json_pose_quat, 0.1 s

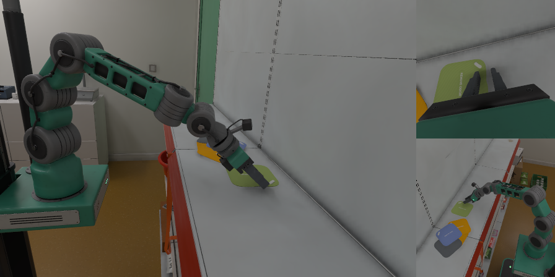R 671 -208 1073, 72 0 -70, 0 -100 0, 31. Camera 368 -813 1417, 21 92 -33, 98 -20 6
{"arm": {"position": [0.671, -0.208, 1.073], "rotation": [0.002, -0.921, 0.001, -0.389], "gripper": 0.031}}

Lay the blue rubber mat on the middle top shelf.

{"arm": {"position": [0.673, -0.196, 1.087], "rotation": [0.011, -0.921, -0.012, -0.389], "gripper": 0.037}}
